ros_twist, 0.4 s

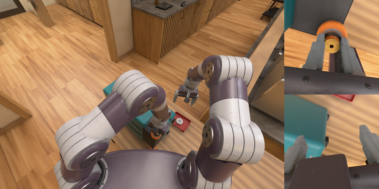R 452 -249 385, -1 0 -100, -18 -98 0, 94. L 281 -81 331, 0 1 -100, -56 -83 0, 26. Base. Camera 16 -1 1042, 60 0 -80, 0 -100 0

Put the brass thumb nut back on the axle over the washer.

right_twist: {linear: {x: 0.000, y: 0.000, z: 0.000}, angular: {x: 0.00, y: 0.00, z: 0.00}}
right_gripper: {position: 0.094}
left_twist: {linear: {x: 0.000, y: 0.000, z: 0.000}, angular: {x: 0.00, y: -0.01, z: -0.01}}
left_gripper: {position: 0.000}
cmd_vel: {linear: {x: 0.000, y: 0.000}, angular: {z: 0.000}}
